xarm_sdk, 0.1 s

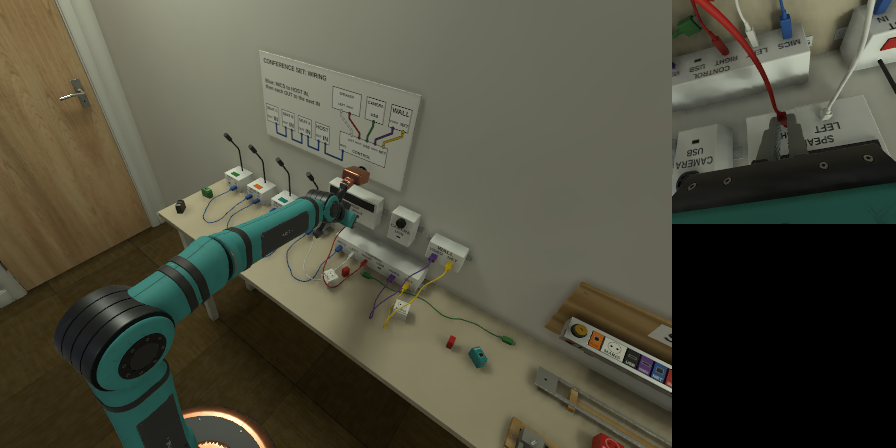R 807 201 177, 72 13 -68, -19 98 -1, 11. Base. Camera 180 -367 880, 53 54 -65, 74 -67 5
arm.set_servo_cartesian([807.3, 200.8, 177.3, -179.5, 47.1, -168.9])
arm.set_gripper_position(84)
base.move(0.0, 0.0, 0.0)

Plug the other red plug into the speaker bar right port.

arm.set_servo_cartesian([815.1, 201.7, 177.9, -179.5, 47.1, -168.9])
arm.set_gripper_position(0)
base.move(-0.1, 0.0, 0.0)
